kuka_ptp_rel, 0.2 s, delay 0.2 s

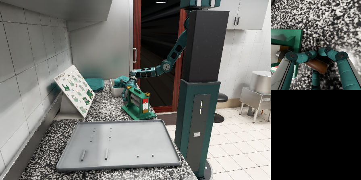R joints -70 21 59 71 -87 63, 56 472 870, -43 36 -83, 87 -6 -49, 18, tips 0 -7 148, 14 8 153, -25 14 154. Torso joints 777. Base. Camera -1096 597 1358, 93 -15 -33, -16 -99 1

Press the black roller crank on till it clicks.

PTP_REL {A1 -0.05, A2 0.01, A3 0.00, A4 -0.01, A5 0.05, A6 0.02}
GRIP(45.8)
SET_thumb({thumb_x 0.0, thumb_y 2.1, thumb_z 1.8})
SET_middle({middle_x -6.7, middle_y 4.3, middle_z 0.9})
